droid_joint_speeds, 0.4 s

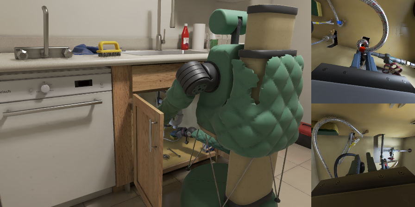R joints -6 9 -15 103 4 -23 -9, 723 -130 119, 92 24 -32, -32 93 -20, 20. L joints 40 4 -20 66 26 -98 17, 928 90 197, 3 -19 -98, 3 98 -19, 16. Torso joints 283. Base. Camera -733 950 906, 82 -51 -28, -53 -85 1

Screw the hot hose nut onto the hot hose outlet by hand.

[0.00, 0.00, 0.00, 0.00, 0.00, 0.00, 0.00, 0.82, 0.00, 0.00, 0.00, 0.00, 0.00, 0.00, 0.00, 1.00, 0.000, 0.000, 0.000, 0.000]
